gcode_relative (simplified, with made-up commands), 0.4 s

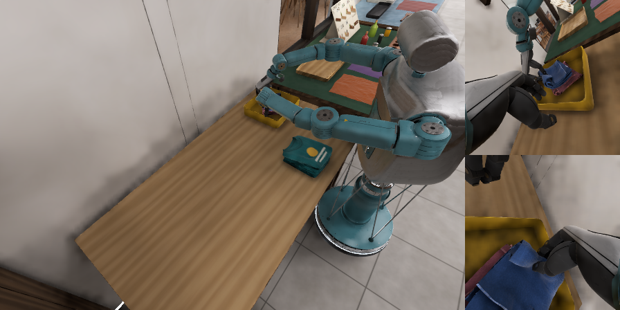R 660 -301 881, -13 -3 -99, 97 21 -14, 6, tips 14 32 125, 22 51 126, 4 54 127. L 623 -116 935, 4 -16 -99, -22 96 -17, 47, tips 15 -16 124, 21 -78 125, 4 -78 125. Base. Camera 493 878 1719, 21 -63 -75, -97 -25 -7

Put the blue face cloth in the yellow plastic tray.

T1 G91 G1 X8.2 Y2.4 Z-14.8 A0.0 B-0.3 C0.0 S0.0
T2 G91 G1 X0.0 Y0.0 Z0.0 A0.0 B0.0 C0.0 S47.1
